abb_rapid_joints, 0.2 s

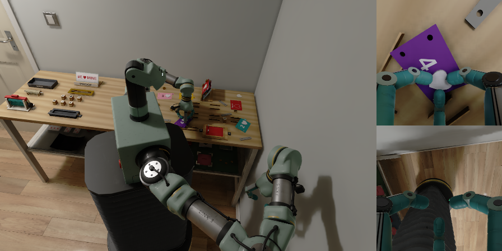R joints 111 66 -94 119 -117 122 -17, 394 -332 231, 0 0 -100, -87 -49 -1, 36, tips 0 -26 133, 23 13 133, -23 13 133. L joints 43 79 -61 122 -129 93 147, 331 385 6, -4 -9 -99, -69 73 -4, 24, tips 0 21 133, 17 -10 133, -17 -10 133. Torso joints 335. Base. Camera -25 -633 990, 25 68 -69, 95 -30 5
T_ROB_R: MoveAbsJ [110.9,66.1,-94.3,119.4,-117.3,121.6,-16.8], vmax, fine, tool0;
T_ROB_R: g_MoveTo 35.9;
T_ROB_R: Set_thumb [0.0,-26.0,132.8];
T_ROB_R: Set_index [22.5,12.8,132.5];
T_ROB_R: Set_middle [-22.5,12.8,132.6];
T_ROB_L: MoveAbsJ [42.8,78.8,-60.5,122.2,-128.7,93.2,146.8], vmax, fine, tool0;
T_ROB_L: g_MoveTo 24.2;
T_ROB_L: Set_thumb [0.0,20.8,132.9];
T_ROB_L: Set_index [17.4,-9.8,132.9];
T_ROB_L: Set_middle [-17.1,-9.5,132.7];
Set_torso [334.8];
Set_base [0.0,0.0,0.0];

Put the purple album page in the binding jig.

T_ROB_R: g_MoveTo 36.7;
T_ROB_R: Set_thumb [0.0,-25.8,132.8];
T_ROB_R: Set_index [22.8,12.9,132.7];
T_ROB_R: Set_middle [-22.8,12.9,132.7];
T_ROB_L: MoveAbsJ [44.0,79.4,-59.9,123.0,-128.1,94.9,146.3], vmax, fine, tool0;
T_ROB_L: g_MoveTo 9.3;
T_ROB_L: Set_thumb [0.0,8.9,125.4];
T_ROB_L: Set_index [1.5,-0.8,121.2];
T_ROB_L: Set_middle [-2.0,-0.6,121.3];
